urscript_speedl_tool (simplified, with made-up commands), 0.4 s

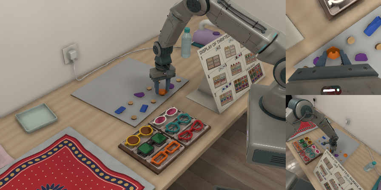R 72 903 1269, 0 100 -1, -92 0 -38, 43. Base. Camera 1719, -1 59 81, 100 2 0

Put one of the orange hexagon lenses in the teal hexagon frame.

speedl(in_tool([0.181, 0.015, -0.080, 0.00, 0.00, 0.09]), a=5)
rq_move(179)
set_base([0.000, 0.000, 0.000])
